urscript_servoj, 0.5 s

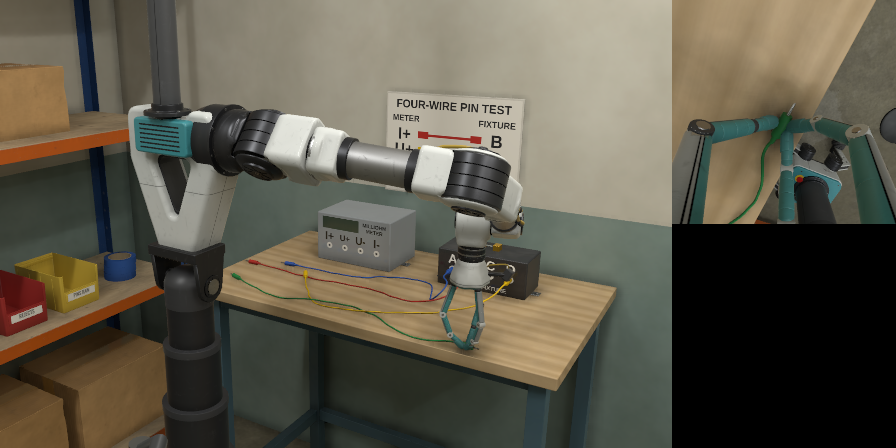R joints 51 86 -77 99 -97 65 20, 373 -478 12, -1 0 -100, -100 10 1, 7, tips 0 -14 199, 5 6 197, -4 7 197. Torso joints 462. Base. Camera -990 -990 716, 81 51 -28, 53 -85 0
servoj([0.8967, 1.5021, -1.3464, 1.7257, -1.6938, 1.1362, 0.3439])
rq_move(245)
set_thumb([0.000, -0.014, 0.199])
set_index([0.005, 0.006, 0.197])
set_middle([-0.004, 0.007, 0.197])
set_torso([0.462])
set_base([0.000, 0.000, 0.0000])

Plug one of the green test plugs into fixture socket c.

servoj([0.9071, 1.4632, -1.3334, 1.6834, -1.6973, 1.1578, 0.3364])
rq_move(255)
set_thumb([0.000, 0.002, 0.194])
set_index([-0.007, -0.004, 0.191])
set_middle([0.008, -0.004, 0.191])
set_base([0.000, 0.000, -0.0002])
